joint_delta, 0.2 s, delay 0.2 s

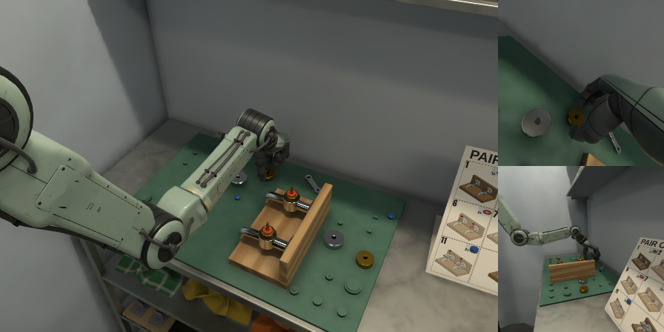R joints -5 20 80 7 -64 -11, 708 98 45, 0 0 -100, 96 27 0, 49, tips 19 22 149, 31 90 150, 8 91 150, -13 49 80. Torso joints 755. Base. Camera 7 -443 841, 56 49 -66, 64 -77 -3

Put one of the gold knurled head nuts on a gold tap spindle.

R500498481501522497499t500500500i500500500m500500500r500500501 B500500500
